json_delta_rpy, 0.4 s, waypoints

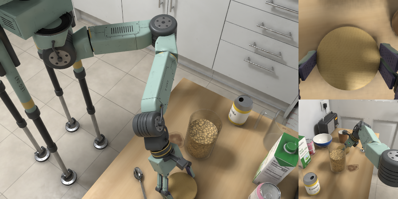R 787 -98 24, 56 -9 -82, -16 -99 0, 97. Camera 876 -412 842, -35 52 -78, 82 57 1

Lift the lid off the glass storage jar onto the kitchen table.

{"arm": {"position": {"x": 0.0, "y": 0.0, "z": -0.4}, "rotation": {"roll": 0.0, "pitch": -0.1, "yaw": 0.0}, "grip": 0.96}}
